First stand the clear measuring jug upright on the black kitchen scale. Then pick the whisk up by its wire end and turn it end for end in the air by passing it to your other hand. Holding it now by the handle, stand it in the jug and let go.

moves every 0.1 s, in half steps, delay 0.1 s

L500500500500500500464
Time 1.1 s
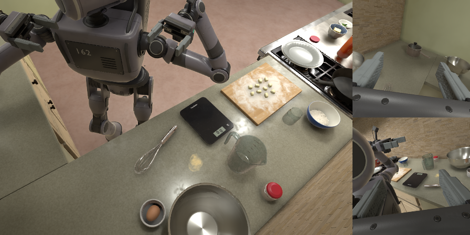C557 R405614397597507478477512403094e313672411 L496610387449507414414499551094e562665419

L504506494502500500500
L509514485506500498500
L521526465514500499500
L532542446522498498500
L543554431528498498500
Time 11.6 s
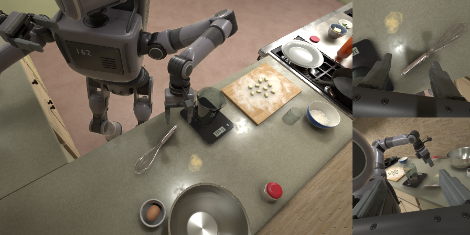C557 R405614397597507477477512403094e313672411 L510666348503596471400503499068e551612422

L442540439498540504500
L444542444496540504500
L444548448496540504500
L441554453496540504500
L441558457496540504500
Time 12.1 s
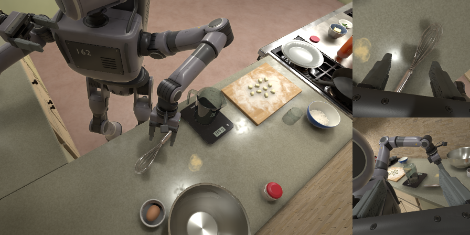C557 R405614397597507477477512403094e313672411 L497677336491595471405500531068e546611410

L446558466494538502500
L452556472494534502500
L465542479496526502500
L477528488498516502500
L488514495498508502500
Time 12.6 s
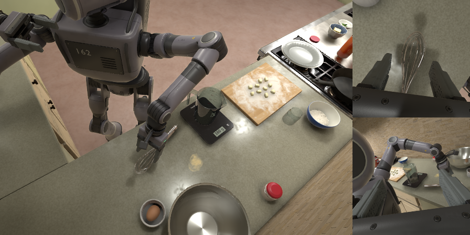C557 R405614397597507478477512403094e313672411 L484690328481594472417500556068e539615397

hold
hold
hold
L500508498
L498522496
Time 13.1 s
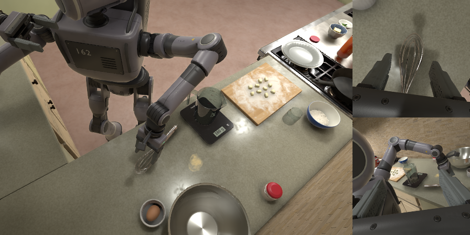C557 R405614397597507478477512403094e313672411 L483691328479594472419500558068e539616396

L496540494500500498500
L493554491
L493558491
L495552492
L496538494
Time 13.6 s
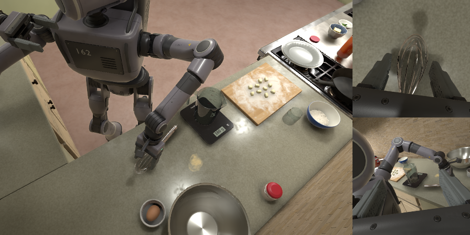C557 R405614397597507478477512403094e313672411 L482703326480594472419500558068e536619391

L496524496
hold
L500502500
hold
hold
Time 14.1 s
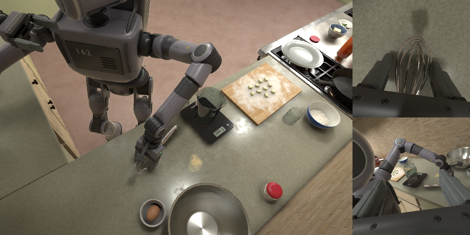C557 R405614397597507478477512403094e313672411 L481707325480594472419500558068e534620388

L494500506500504500500
L485500513500508500500e502504500
L472500522500514500500e502502500
L464500531500522500500
L457500541500528500500
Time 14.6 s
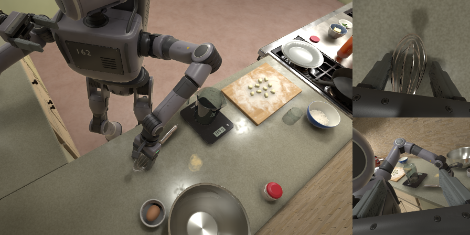C557 R405614397597507478477512403094e313672411 L478707329478594474423500564068e534621388

L452500548500532500500
L454500553500534500500
L458500555500536500500
L464500557500536500500
L467500560500534500500
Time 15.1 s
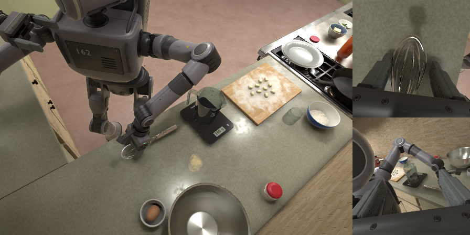C557 R405614397597507478477512403094e313672411 L466707342472594481446501584068e534620388

L471500558500532500500
L476500552502530500500
L483500539502522500500
L490500525500514500500
L495500512
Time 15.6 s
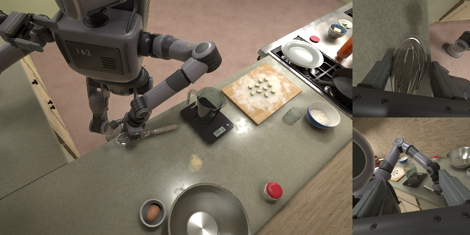C557 R405614397597507478477512403094e313672411 L460707355468594489468500595068e534619389

hold
hold
R510508497500498504492 L502494498
R521520492497494508500 L504484496
R539536483495490514500 L508464495
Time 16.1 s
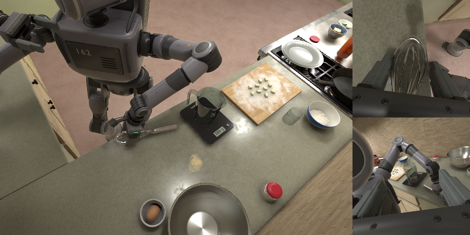C557 R406615397597508479478511403094e313671410 L460706355468594489470501595068e534619389

R554552476494486522500 L514442495e528498526
R564562471492484527500 L527422492
R571568467492484529500 L541412487
R569570463492484531500 L552410480
R567572461494482532500 L560410475
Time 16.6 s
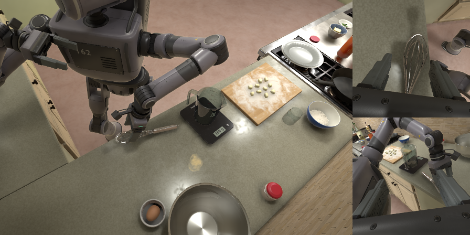C557 R422630389595528490489502401086e323671401 L467688353468594489470501595068e542618397

R565572459493484534500 L564414471502500500500
R563572457493484534500 L566416471
R559572456491486533500 L567416469
R556574454491486533500 L569416469
R554576452491486533500 L569416469e501496508
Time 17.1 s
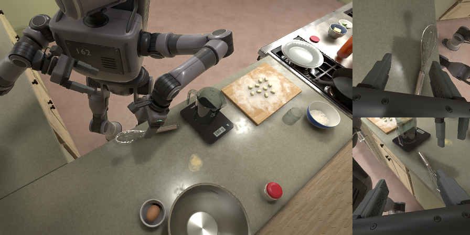C557 R438649378583555501505495400086e338667391 L484666345467594490470500595068e548618406

R552580450493486534500 L567416469e496494502
R548580450491488533500 L560424471
R546582449491490533500 L554432474
R544582449492490531500 L541450483
R542584449492490531500 L527468488
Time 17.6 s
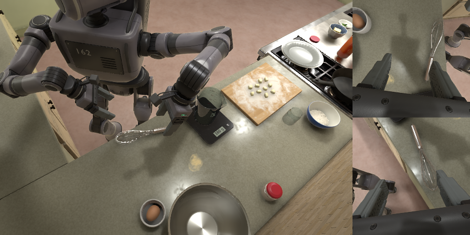C557 R451670365562578506519492402086e356661385 L500646338467594490470500595068e547616406

R538578453490490529500 L513486493
R531570456490492525500
R523550468495494518500
R514534479495498512500 L498500500
R507516490498500506500
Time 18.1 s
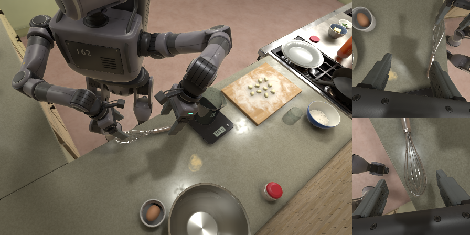C557 R459688354542590505529492405086e374658384 L502643337468594490470500595068e545614406

hold
hold
hold
R502508498
R504522498
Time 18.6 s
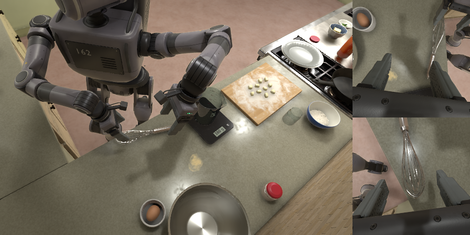C557 R460689354541591504529491405086e376658384 L502643337468594490470500595068e545614406

R508540499
R512552499
R512558499500498498500
R510552499
R508538499
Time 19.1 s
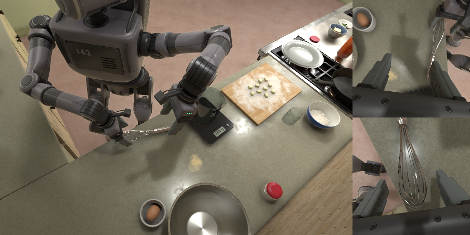C557 R462701353541591505530491405086e377663385 L502643337468594490470500595068e545614406

R506522498
hold
hold
hold
R500500500500500500460
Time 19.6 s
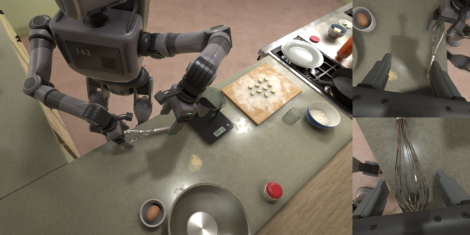C557 R463705353542591505530491405086e378666386 L502643337468594490470500595068e545614406

R500500500500500500460
R500500500500500500460
hold
R500500500500500500460
R500500500500500500460
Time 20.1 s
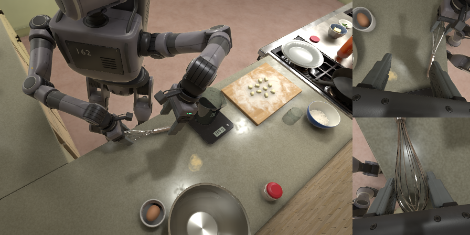C557 R463705353542591505530491405054e378666386 L502643337468594490470500595068e545614406

R500500500500500500490
R500500500500500500490
R500498500500502500490 L500500500500498500493
R500494500500506498500 L500500500502494500500
R502484502500512496500 L498498500506488502500
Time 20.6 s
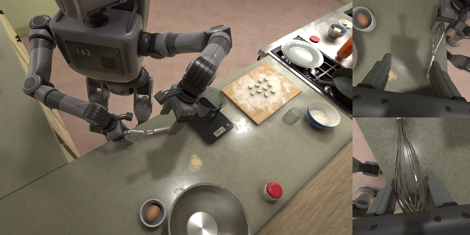C557 R463705353542591504529491405054e378666386 L502643337468594489469500595068e545614406

R504476502501518492500 L494498498510480503500
R504470502501522490500 L492498497512472503500
R506468504503524488500 L492498497512466503500
R508468505503526486500e480510500 L494496498512466503500
R506472504503526486500 L494496498514466503500
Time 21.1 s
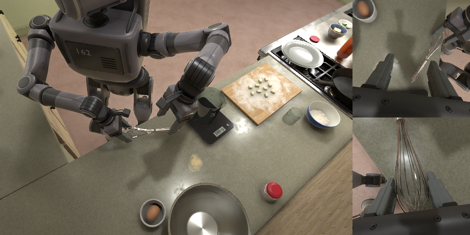C557 R464698354549587497510491401054e374665385 L501642336468594490448491585061e544612405

R506476504503526486500 L494496498514464503500
R506478504501526488500 L494496498514464505500
R508480505503524488500 L496494500512464505500
R506482504503524486500 L498494500512466505500
R506484502503524486500 L498496500512466505500
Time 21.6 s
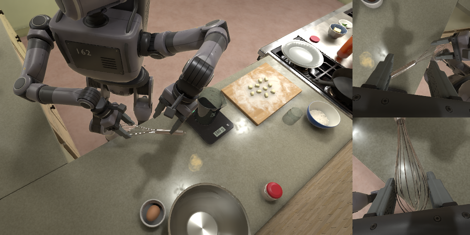C557 R466692355557581485483493402054e369667385 L499641336467594491423479560061e541609406

R506488504501522486500 L496496500512464505500
R508490505501522486500 L498496500512464505500
R508490505503522486500 L498496500512464505500e500498502
R508490503503520486500 L500498500512466505500
R510490503501520486500 L502498500512464505500
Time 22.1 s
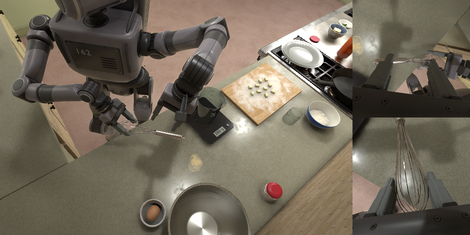C557 R468689356562574475465497406054e367669385 L499640335466594490410471533061e541608406

R510492505501520486500 L502498500510464505500
R510490505501520484500 L500500502510464505500
R508490505501518484500 L502502502510464505500
R508488503499516486500 L504504500510464503500
R510488503499516486500 L504504500508464503500
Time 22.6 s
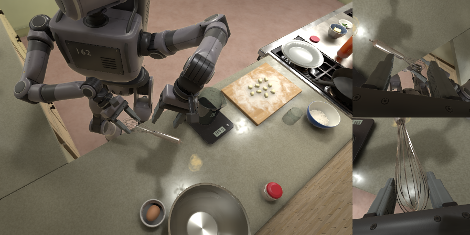C557 R470686356566565463448504415054e366674387 L499640336466593488406466496061e541606409

R512486505499516486500 L504506500508464503500
R512482505499516484500 L506508502508464503500
R510480503497514484500 L506510502508464503500
R510478503497514486500 L506512502508464503500
R510476503497512488500 L504512500508468501500
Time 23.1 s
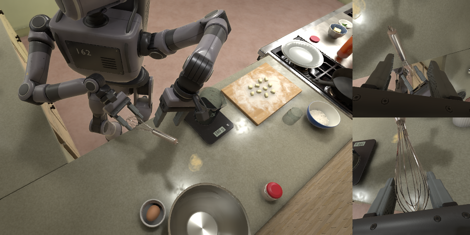C557 R473683357568557454439510422054e367677388 L501642336469594484413465467061e541605411

R508480503497510490500 L504512500506474500500
R506486502499506492500 L502508500504482500500e504502502
R504492500 L502504502502490500500
R502496500 L502502500
R500498500498500500500
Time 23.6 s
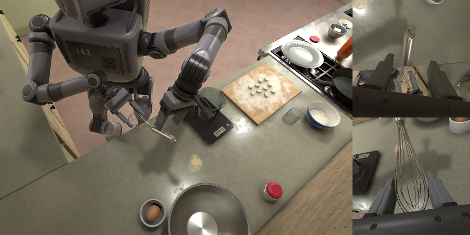C557 R474679358569552449435514426054e370678388 L501644336471594482420466450061e542605413

hold
R500500500
L500506500502500500500
L500514500502498502500
L498528498502498502500
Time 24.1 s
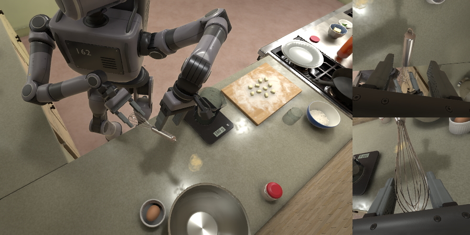C557 R474679358569551449435513425054e370678388 L501645336471594483420467450061e542605413

L496542496502498504500
L493554491504498504500
L489560489
L487558491
L486550493
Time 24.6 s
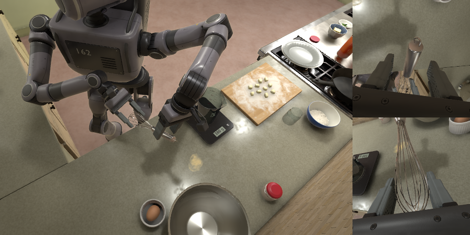C557 R474679358569551449435513426054e370678388 L499658334469594484422465448061e543608410

L488536495
L492522495
L496512498
hold
hold
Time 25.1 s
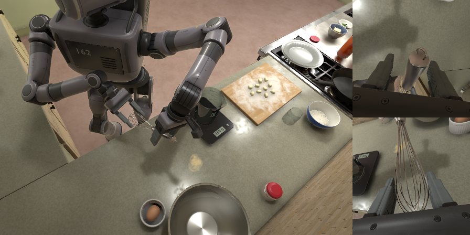C557 R474679358569551449435513426054e370678388 L497665333469594484422465448061e543609408

L500500500500498500460
L500500500500498500460
L500500500500500500460
hold
L500498500500500500460
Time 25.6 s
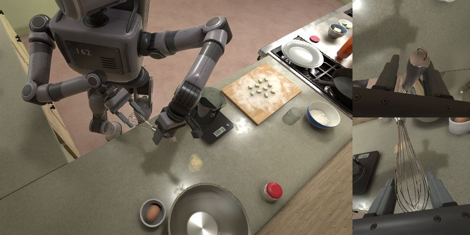C557 R474679358569551449435513425054e370678388 L497665333469594484422465448028e543609408

L500500500500500500490
L500500500500500500490
R500500500500502500500 L500500500500500500490
hold
hold
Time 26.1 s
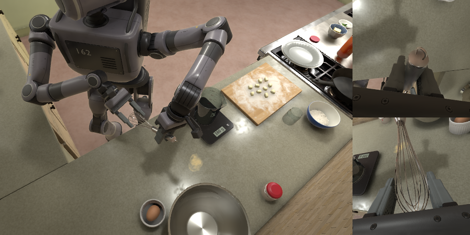C557 R474679358569551448435513426054e370678388 L497665333469594484422465448024e543609408

hold
hold
R498500500500500500540
hold
R500500500
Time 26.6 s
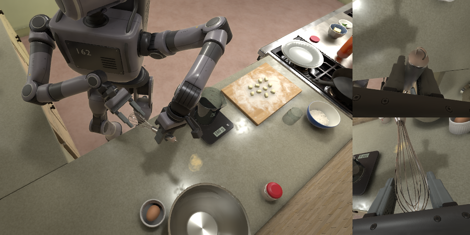C557 R474679358569551449435513425054e370678388 L497665333469594484422465448024e543609408

hold
hold
hold
R500500500
hold
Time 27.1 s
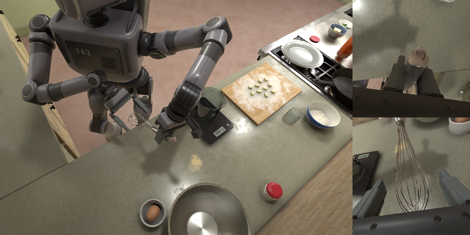C557 R474679358569551448434513426094e370678388 L497665333469594484422465448024e543609408

R494496504
R483488513
R464474525 L504494502
R447460538 L512484503500500496500
R442450546 L527466508501502490500
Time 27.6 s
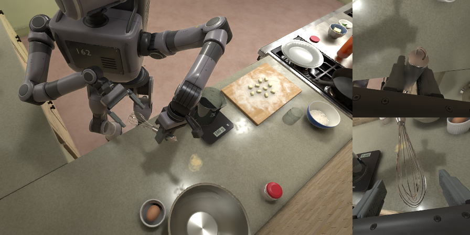C557 R469675361569551448434513426094e367678388 L498664334469594484422466448024e543609409

R452440545 L545448513501502484500
R471440536 L563434521500502478500
R490450525 L576428526500504474500
R501468514 L584428532500504472500
R504486504 L589432537502504470500e502486532
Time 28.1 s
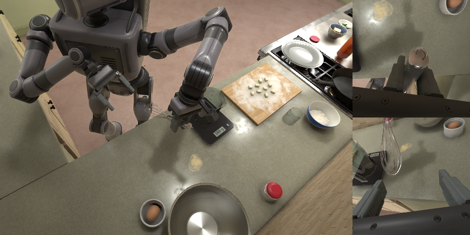C557 R461661371569551448435513426094e363670386 L515648339488598484415482450024e542604416

L593438541502504468500
R500500500 L593444545502504468500
L597448548500504468500
L599454550501504466500
L595462547501504466500
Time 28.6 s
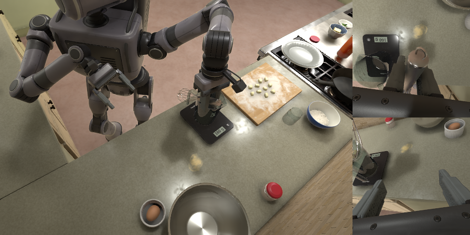C557 R461660371569551448435513426094e363670386 L537634349512598484412504453024e544602424

L587468543501504466500
L570476533502504472500
L548484522502502478500
L527492512
L512498505500500494500
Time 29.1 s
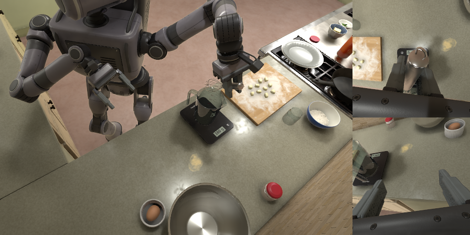C557 R461660371569551448435513426094e363670386 L555627358535592484414525455024e546602433

L502500500
hold
hold
hold
L502512502498500500500
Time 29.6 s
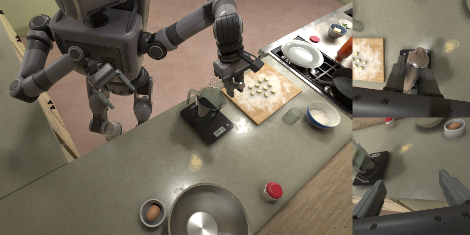C557 R461660371569551448434513426094e363670386 L556627358536592484414526455024e546602434

L502528502494500500500
L503552508490500497500
L503570512486500497500
L501586516484500497500e551572540
L497594518482500499500e547580540
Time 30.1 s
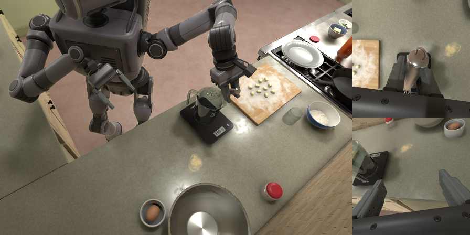C557 R461660371569551449435513426094e363670386 L557642361538589475415523453024e554612441

L495588518484500499500
L495574516488500497500
L497554512494500498500
L498540506496500500500
L500524504
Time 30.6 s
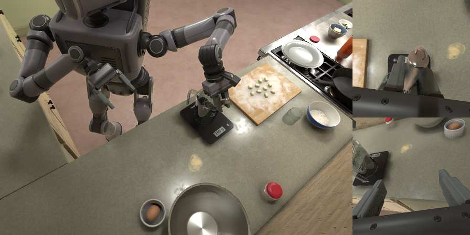C557 R461660371569551449435513426094e363670386 L556659364539585466415520451024e559623448

L500514502500500500540
L500506502
L500502500500500500500
hold
hold
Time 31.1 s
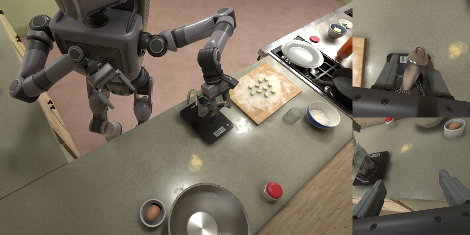C557 R461660371569551448434513426094e363670386 L556662364539585466415519451060e560624450

hold
hold
hold
L494488504
L487474509
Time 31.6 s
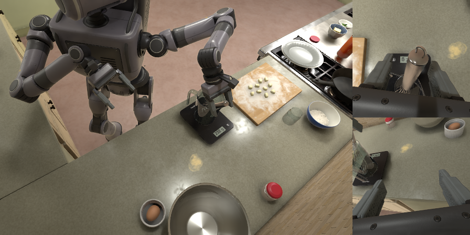C557 R461660371569551448434513426094e363670386 L556661364539585466415519451064e560624450

L478454520
L470436528
L466426529
L466430527
L474446522
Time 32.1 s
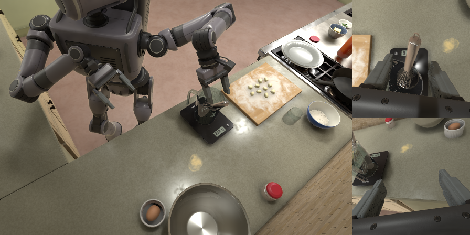C557 R461660371569551448434513426094e363670386 L549647370540585466415520451064e557620451

L483464515
L494482506
hold
hold
hold
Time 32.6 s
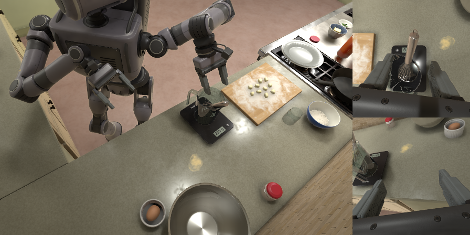C557 R461660371569551448434513426094e363670386 L546640373540585466415520451064e555616453

hold
hold
hold
hold
hold
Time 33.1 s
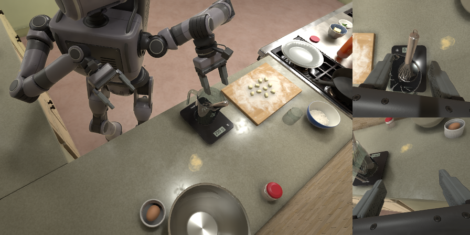C557 R461660371569551448434513426094e363670386 L546640373540585466415520451064e555616452

hold
hold
hold
hold
hold
